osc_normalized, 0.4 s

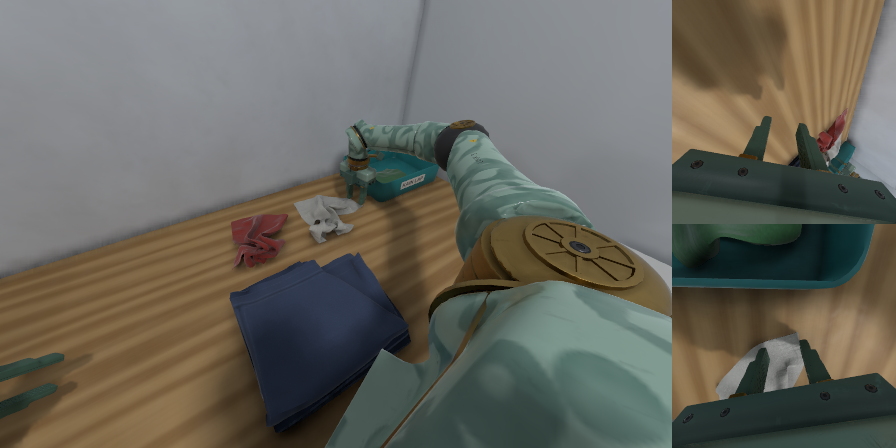R 506 -607 811, 0 -1 -100, -100 10 0, 42. L 588 131 852, 26 -60 -76, 39 -65 65, 35. Base. Head -52 42. Camera 171 -66 1259, 46 -59 -67, -79 -61 0

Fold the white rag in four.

[0.008, 0.003, -0.016, 0.003, -0.006, -0.023, 0.23, 0.000, 0.000, 0.000, 0.000, 0.000, 0.000, 0.37, 0.000, 0.000, 0.000, 0.000, 0.000]
